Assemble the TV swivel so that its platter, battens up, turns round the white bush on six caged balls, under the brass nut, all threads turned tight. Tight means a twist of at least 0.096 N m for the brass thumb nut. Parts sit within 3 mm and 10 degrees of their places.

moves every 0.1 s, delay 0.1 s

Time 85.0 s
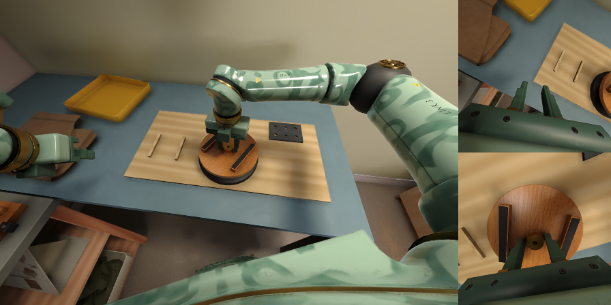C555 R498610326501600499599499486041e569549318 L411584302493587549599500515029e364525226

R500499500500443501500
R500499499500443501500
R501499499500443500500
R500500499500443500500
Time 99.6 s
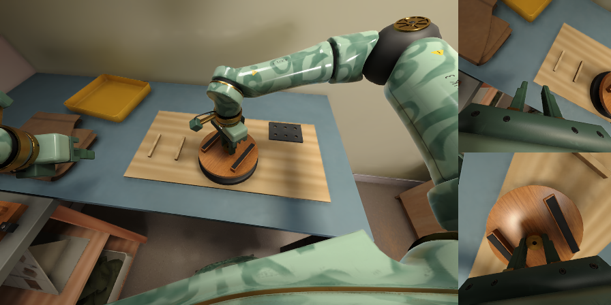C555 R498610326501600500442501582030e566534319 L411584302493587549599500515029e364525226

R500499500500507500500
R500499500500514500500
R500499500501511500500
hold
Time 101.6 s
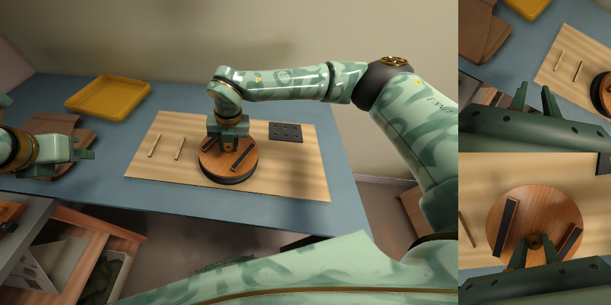C555 R498611326501600499599499487030e569548318 L411584302493587549599500515029e364525226

R501499501501556500500
R501499501501556500500
R501499501501557499500
R501499501501557499500
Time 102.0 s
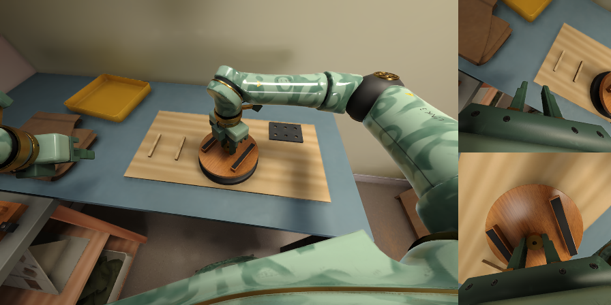C555 R498611326500600499558499419030e569554317 L411584302493587549599500515029e364525226

R501499501501556500500e498518495
R501499501500555500500
R501499501500552500500
R501499501501544500500
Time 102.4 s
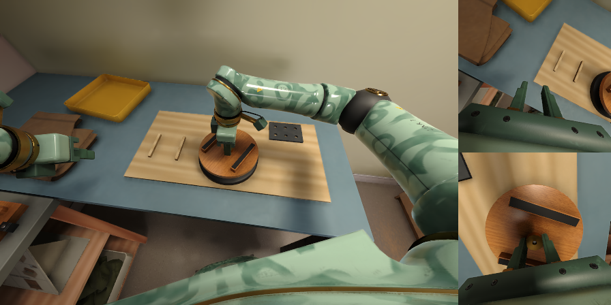C555 R498611326501600499480499402030e569562315 L411584302493587549599500515029e364525226

R501499501500532500500
R501499501500517500500
R501499501500506500500
hold
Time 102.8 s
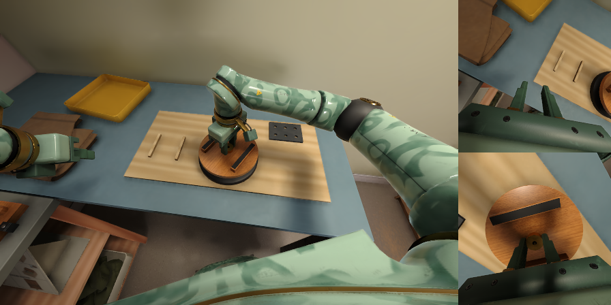C555 R498611326501600499437500422030e568566314 L411584302493587549599500515029e364525226

hold
R500500500500500500500
hold
hold
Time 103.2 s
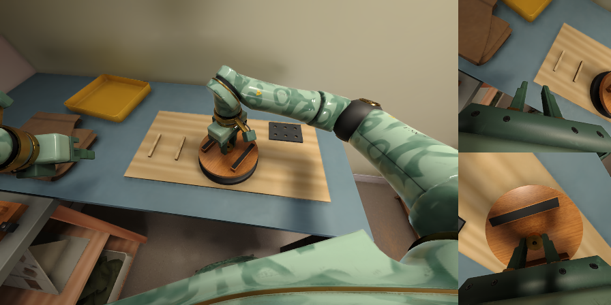C555 R498611326501600499435500424030e568566314 L411584302493587549599500515029e364525226

hold
R500500500500500500500
hold
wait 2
R500500500500499500511
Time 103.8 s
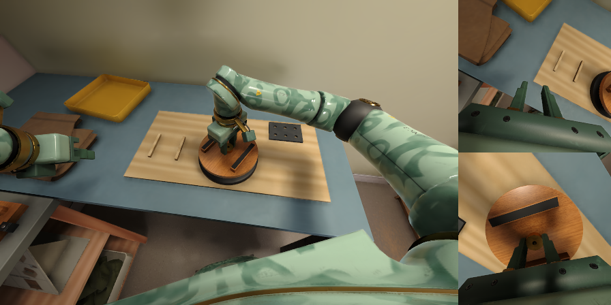C555 R498611326501600499435500424030e568566314 L411584302493587549599500515029e364525226

hold
hold
hold
R500499499500494500500
R501499499500474500500
